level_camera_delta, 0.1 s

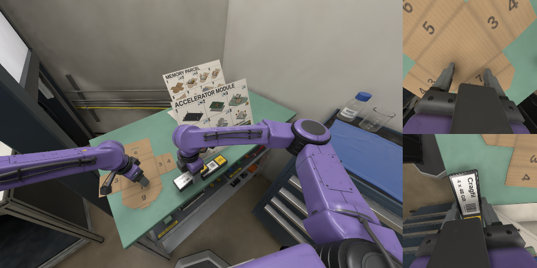R -40 508 290, 0 100 0, -64 0 77, 51. L -265 552 294, 8 99 14, 88 0 -47, 70. Camera 1428, 0 70 71, 100 0 0

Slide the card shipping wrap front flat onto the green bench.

R499500501500500500492 L502506495499500500501
